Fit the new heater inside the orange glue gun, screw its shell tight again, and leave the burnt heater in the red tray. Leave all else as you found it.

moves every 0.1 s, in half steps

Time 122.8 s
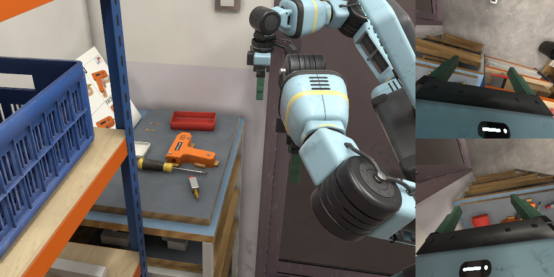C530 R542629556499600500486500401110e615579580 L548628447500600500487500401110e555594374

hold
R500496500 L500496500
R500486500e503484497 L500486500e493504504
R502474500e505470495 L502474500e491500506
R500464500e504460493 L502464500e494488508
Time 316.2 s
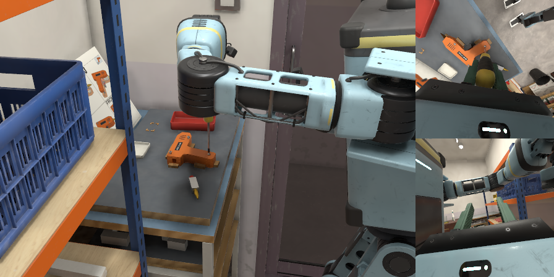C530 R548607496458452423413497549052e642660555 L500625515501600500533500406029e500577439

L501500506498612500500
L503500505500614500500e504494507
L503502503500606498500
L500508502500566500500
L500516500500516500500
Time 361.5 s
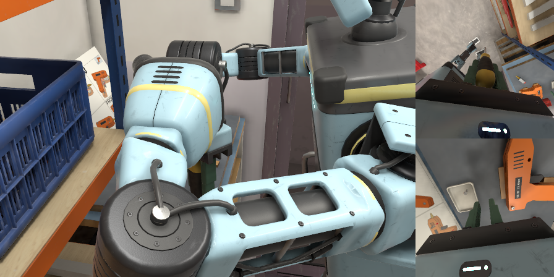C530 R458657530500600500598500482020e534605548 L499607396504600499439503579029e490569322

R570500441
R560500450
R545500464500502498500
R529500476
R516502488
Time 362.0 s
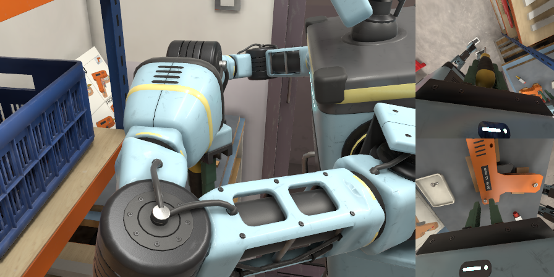C530 R473656518500600500598500482020e542606552 L499607396504600499439503579029e490568322

hold
hold
hold
hold
R500510498
R500522498
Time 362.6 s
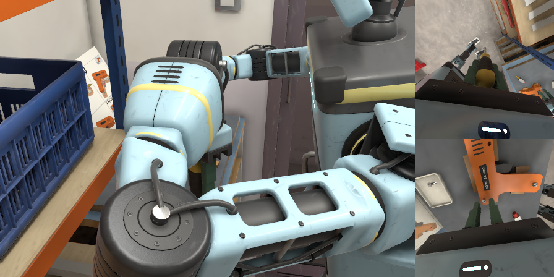C530 R473658517500600500598500482020e542607552 L499607396503600499439503579029e490568322

R500526498498498500500
R498520500
R498512500500500502500
R500504500
hold
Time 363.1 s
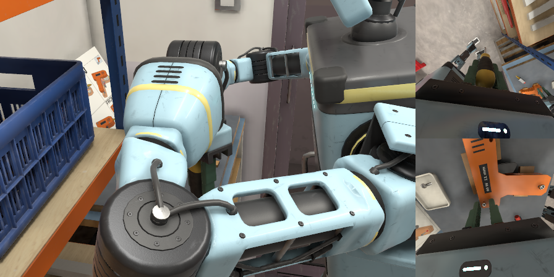C530 R473662517499600500598500482020e542608552 L499607396503600499439503579029e490568322

hold
R500500500500500500496
hold
R500500500500500500496
hold
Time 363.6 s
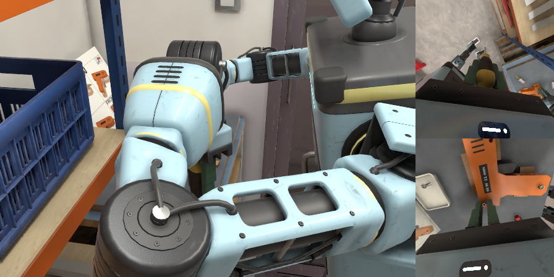C530 R473662517499600500598500482012e543608552 L499607396503600499439503579029e490568322

R500500500500500500497
hold
R502500500500500498497
hold
R502500500500500500500
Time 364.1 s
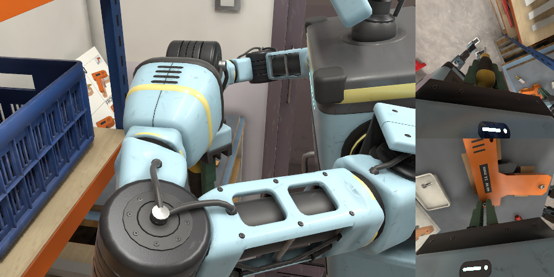C530 R473662517500600500598500482008e542608552 L499607396504600499439503579029e490568322

R502498500
R502494500
R502492500
R502492500
R500494500
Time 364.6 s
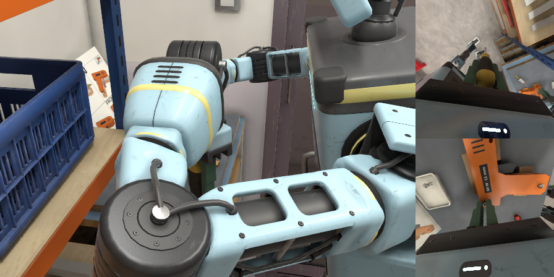C530 R473661517499600500598501482008e543608552 L499607396504600499439503579029e490568322

hold
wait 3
R500504498
R500510498
hold
R502504500500504500500
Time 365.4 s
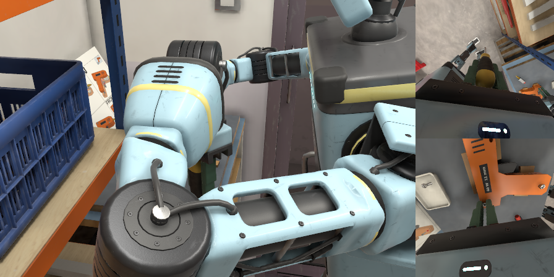C530 R473662517500600500598500482008e542608552 L499607396503600499439503579029e490568322

R502500501500524500500
R502500501500544500500
R502500500500552500500
R502500500500550498500
R502500500500532498500
